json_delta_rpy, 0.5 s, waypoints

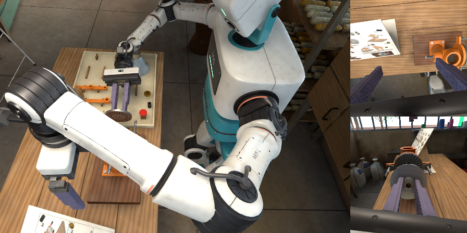R 444 60 155, 1 98 -21, 98 -4 -18, 26. L 471 350 311, 0 0 -100, 4 -100 0, 128. Base. Camera 305 577 835, -6 -59 -80, -100 2 6

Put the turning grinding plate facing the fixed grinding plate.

{"right": {"position": {"x": 0.0, "y": 39.1, "z": 3.4}, "rotation": {"roll": 12.0, "pitch": 1.7, "yaw": -0.4}, "grip": 0.00}, "left": {"position": {"x": -0.2, "y": 0.0, "z": 0.0}}}
